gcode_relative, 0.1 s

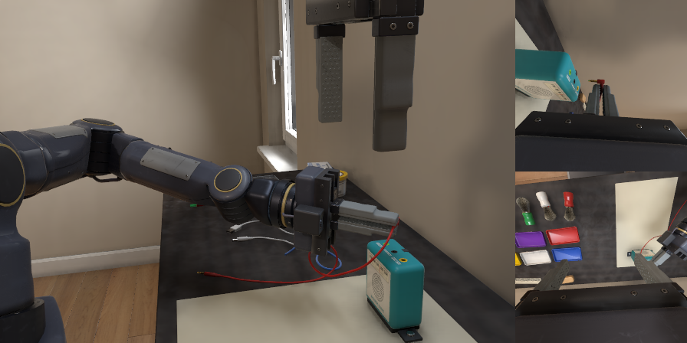R 446 8 315, 0 0 -100, 0 100 0, 110. L 561 184 143, 80 -59 -7, 4 -7 100, 5. Camera 310 -333 379, 16 95 -28, 98 -18 -5

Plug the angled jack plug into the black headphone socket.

T2 G91 G1 X-0.5 Y-0.3 Z-2.4 A-1.0 B-0.6 C0.6 S0.2
